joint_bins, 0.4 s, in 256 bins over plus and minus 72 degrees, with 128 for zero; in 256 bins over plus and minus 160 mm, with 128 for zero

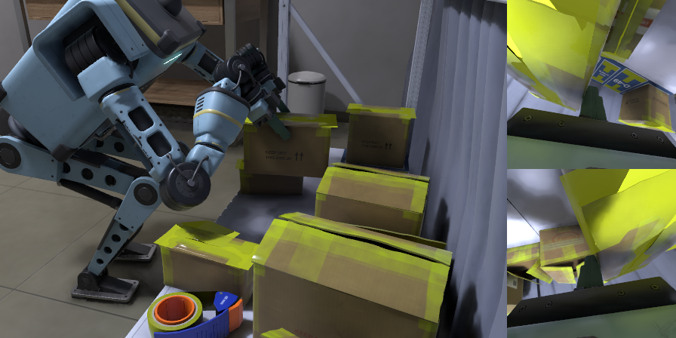R joints 80 17 -44 134 12 -111 60, 554 -90 544, 64 11 -76, 5 98 18, 0. L joints 93 22 -57 130 23 -104 72, 564 57 545, 63 -17 -76, 4 98 -18, 0. Torso joints 31. Base. Camera 575 -1134 899, -9 91 -40, 100 10 0

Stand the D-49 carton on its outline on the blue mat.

128 128 128 128 128 128 128 1 128 128 128 128 128 128 128 1 128 132 135 130
